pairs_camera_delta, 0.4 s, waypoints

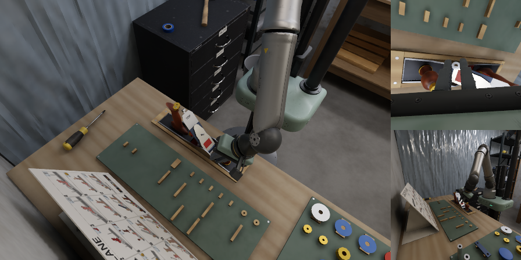R 67 89 812, -47 31 83, -83 -47 -30, 13. Base. Camera 1639, 3 -57 -82

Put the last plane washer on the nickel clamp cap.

position x=-10 y=-70 z=+41 rotation rx=+1.6 ry=-1.0 rz=+25.3 grip=-4 | base forward=+0 left=+0 turn_left=+0.0
